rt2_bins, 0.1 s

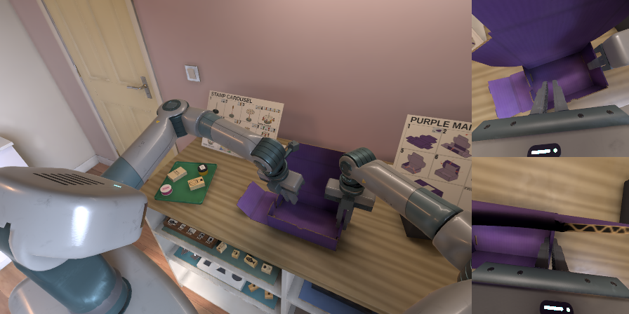R 637 -151 46, 0 0 -100, 17 -98 0, 8. L 591 10 111, 36 -8 -93, -4 -100 8, 13. Base. Camera 75 -257 755, 57 54 -62, 63 -77 -10

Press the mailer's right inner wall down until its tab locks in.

0 128 128 128 128 128 128 246 124 113 127 124 113 117 239 128 128 128
